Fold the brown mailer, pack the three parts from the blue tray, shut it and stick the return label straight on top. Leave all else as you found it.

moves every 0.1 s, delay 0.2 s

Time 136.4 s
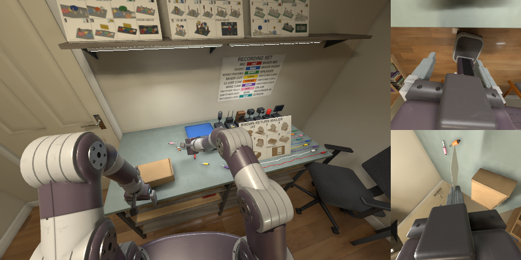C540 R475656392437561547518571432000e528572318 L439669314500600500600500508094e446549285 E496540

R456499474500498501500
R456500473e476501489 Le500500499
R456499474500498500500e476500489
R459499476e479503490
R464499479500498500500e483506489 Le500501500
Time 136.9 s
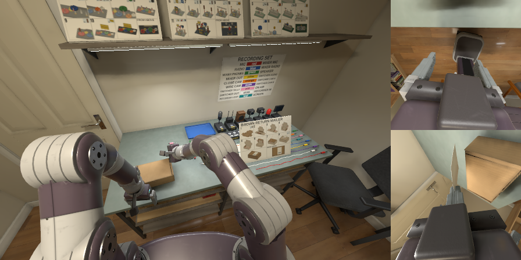C540 R451656378435561546519571432000e515572310 L439669314500600500600500508094e446549285 E496540

R472499483
R480499487500498501500
R490499492
hold
R501498499500500500500
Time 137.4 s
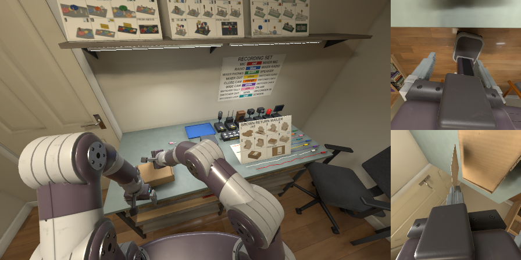C540 R433656369434561544521571433000e506574305 L440669314500600500600500508094e446549285 E496540

hold
R501499499
R501500499 L500499501500500500460
R499505497 L495499509501499498460
R498510496 L490499519503498497460
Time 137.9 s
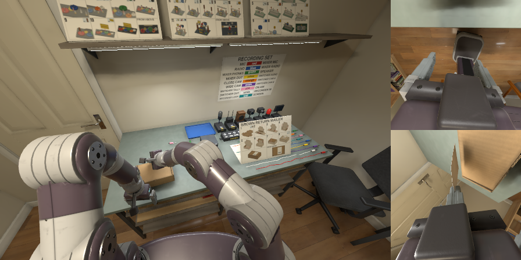C540 R432656368434561543521571433000e506574305 L440669314500600500600500508094e446549285 E496540

R498512497 L483499530503497496460
R500510497 L479499537503497496460
R503513492 L476499542503497496479
R505515486 L475498544504497496500
R506517483 L474498545504497496500
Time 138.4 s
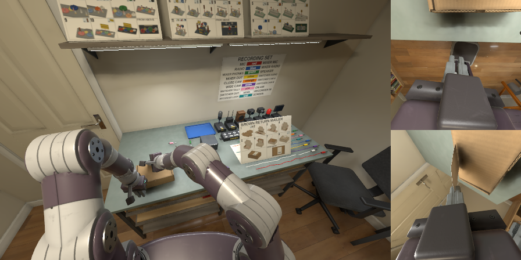C540 R431661367434561543521571433000e505578305 L432669326506600503599494512010e440552291 E496540

R507520481 L473496547503497496500
R505517488 L473498545502497496500
R504517491501499500500 L474499545503497496500
R502514494 L474499545503497496500
R502511496 L477499545504497497500
